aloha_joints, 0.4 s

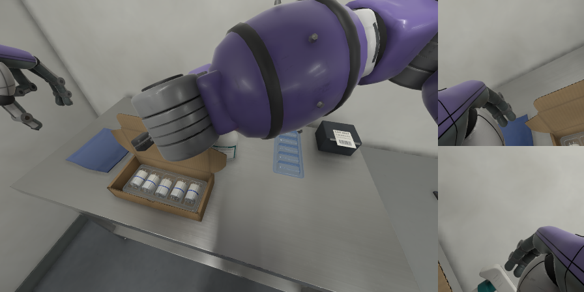R joints 134 13 -100 124 36 -110 90, 498 12 287, 53 -32 -79, 85 19 50, 44, tips 15 18 125, 23 76 125, 6 76 125, -10 40 66. L joints 18 98 34 126 87 -77 41, 430 321 319, 0 0 -100, -100 0 0, 59, tips 15 -9 124, 23 -83 125, 6 -84 125, -10 -40 66. Torso joints 415. Base. Head 0 47. Camera 172 0 496, 68 0 -73, 0 -100 0
[0.308, 1.704, 0.601, 2.202, 1.516, -1.339, 0.724, 0.62, 0.015, -0.009, 0.124, 0.023, -0.083, 0.125, 0.006, -0.084, 0.125, -0.010, -0.040, 0.066, 2.331, 0.226, -1.749, 2.166, 0.637, -1.918, 1.575, 0.46, 0.015, 0.018, 0.125, 0.023, 0.076, 0.125, 0.006, 0.076, 0.125, -0.010, 0.040, 0.066, 0.415, 0.000, 0.000, 0.000, 0.001, 0.819]

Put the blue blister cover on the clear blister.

[0.306, 1.703, 0.599, 2.203, 1.513, -1.338, 0.725, 0.62, 0.015, -0.010, 0.124, 0.023, -0.084, 0.125, 0.006, -0.084, 0.125, -0.010, -0.040, 0.066, 2.460, 0.310, -1.894, 2.155, 0.745, -1.890, 1.885, 0.46, 0.015, 0.018, 0.125, 0.023, 0.077, 0.125, 0.006, 0.075, 0.125, -0.010, 0.040, 0.066, 0.417, 0.000, 0.000, 0.000, 0.002, 0.819]
